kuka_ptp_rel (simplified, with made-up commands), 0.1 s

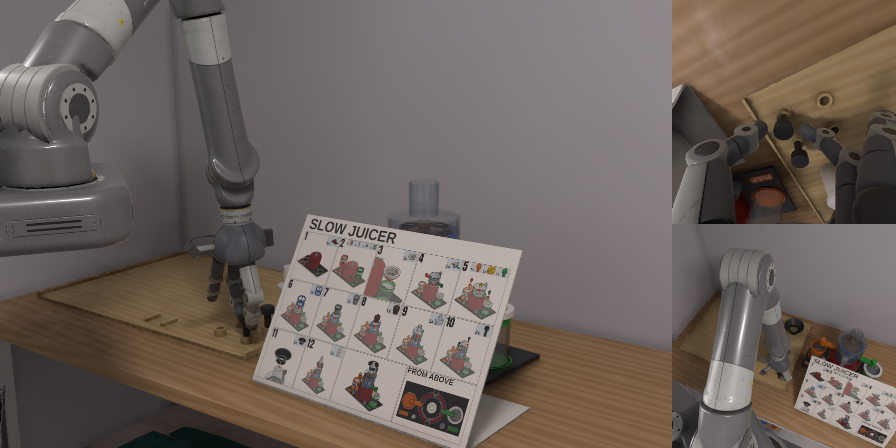R joints -46 46 -8 127 30 8 -89, 383 244 67, 5 0 -100, -10 99 -1, 43, tips 0 -34 176, 30 117 164, 0 31 178, -30 119 162. Torso joints 978. Base. Camera 63 -1300 595, 30 93 -22, 95 -31 -2

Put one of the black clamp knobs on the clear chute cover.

GRIP(41.5)
SET_thumb({thumb_x 0.0, thumb_y 2.8, thumb_z 0.1})
SET_index({index_x 0.0, index_y 1.7, index_z -0.9})
SET_middle({middle_x 0.0, middle_y -2.2, middle_z 0.0})
